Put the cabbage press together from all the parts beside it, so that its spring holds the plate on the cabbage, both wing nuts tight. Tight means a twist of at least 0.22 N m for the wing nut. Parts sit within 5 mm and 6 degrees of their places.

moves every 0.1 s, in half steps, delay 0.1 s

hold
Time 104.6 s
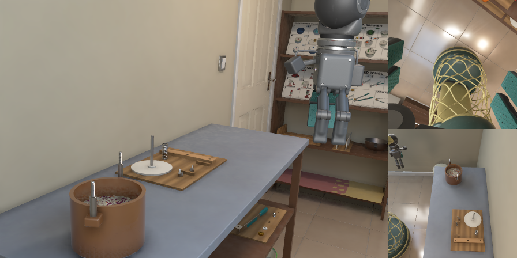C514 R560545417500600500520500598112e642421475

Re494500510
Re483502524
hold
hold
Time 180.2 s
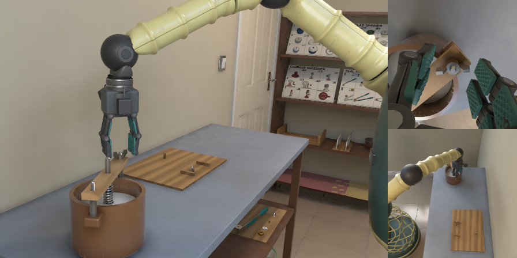C514 R456573473500600501579499561052e552470530

R500502500500398500500e485534543
R500500500501398497500
R500500500501400497500e489536537
R500500500500400500500
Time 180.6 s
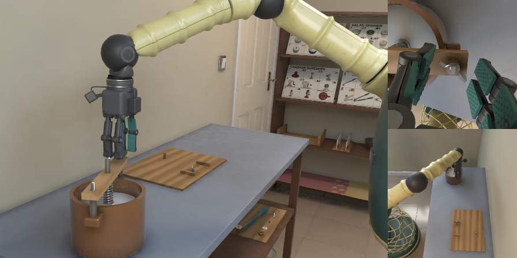C514 R456573473501600501513499599052e549477538

R500502500500414500500
R500500500500454500500e494518516
hold
hold
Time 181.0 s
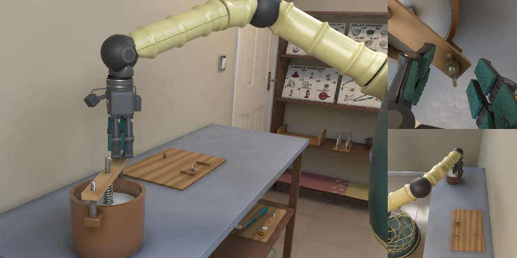C514 R456573473500600501465499594052e548481542

hold
R502500499500506500460
R500500500500514500460
R500500500500526500460
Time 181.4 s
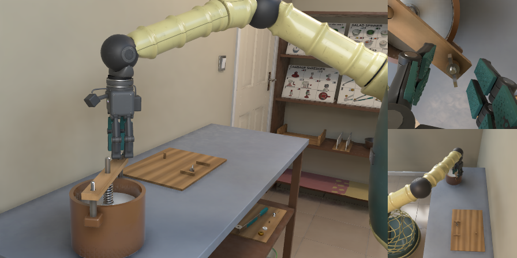C514 R456573473500600501468499595040e548481542

R500498500500538500479
R501498497500558500500e506482484
R501498497500576500500
R501500497500590500500
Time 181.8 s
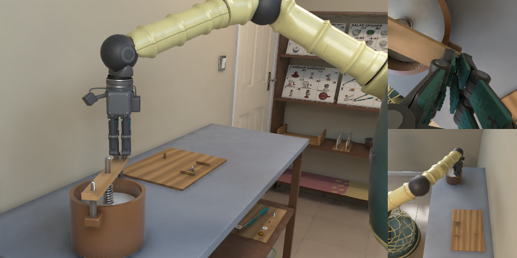C514 R456573473501600501504499600006e549477537

R501500497501600502500e512468465
R499500498501604502500
R500498500499604503500
R500498500499604503500e514470455
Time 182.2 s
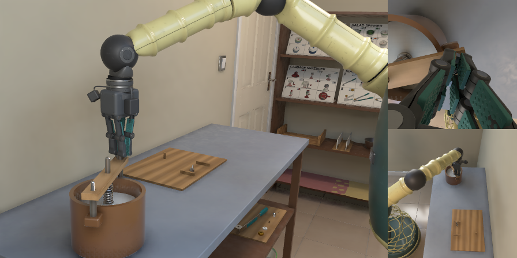C514 R456573473501600501571499570006e552469528

R499498498500602500500
R500500500500588500500
R500500500501570502500e509482467
R500500500501552502500
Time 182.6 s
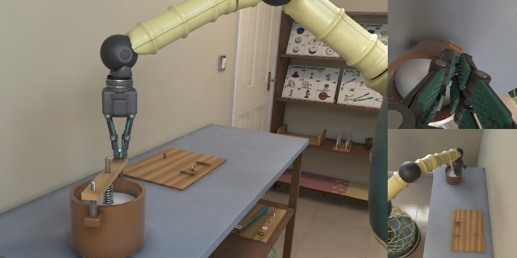C514 R456573473500600501600500507007e554465519

R500500500500538500500
R500500500500528500500
R500500500500520500500
R502500499500512500500
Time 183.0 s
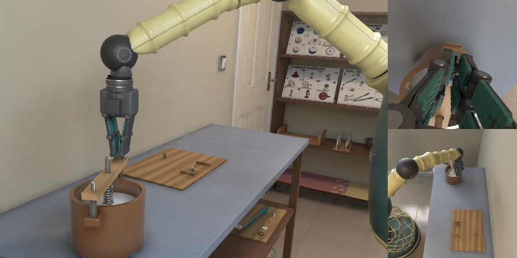C514 R456573473500600501598500480009e555463516

R502500499500508500500
R502500499500506500500
R502500499500506500500
R502500499500506500500
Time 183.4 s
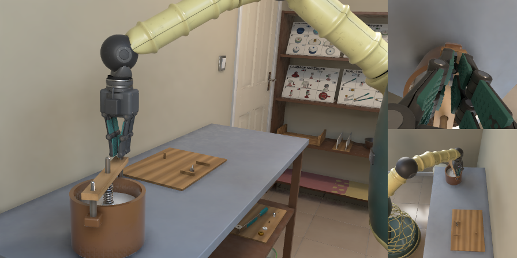C514 R456573473500600501597500476009e555463515

R502500499500506500500
R502500499500506500500
hold
R502500499502504499500
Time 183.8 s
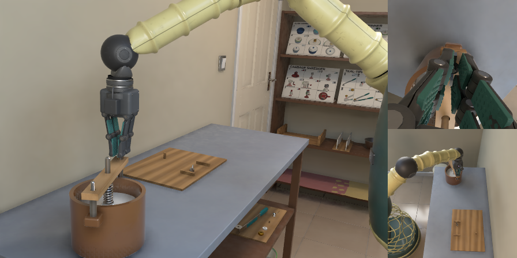C514 R456573473500600501596500474009e556463515

R502500499502506499500
R502500499500506500500
hold
hold
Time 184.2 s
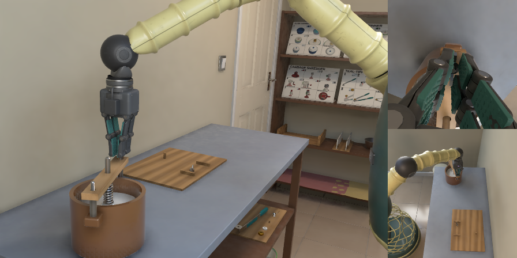C514 R456573473500600501596500472009e556463514

R502500499499504498540
hold
hold
hold
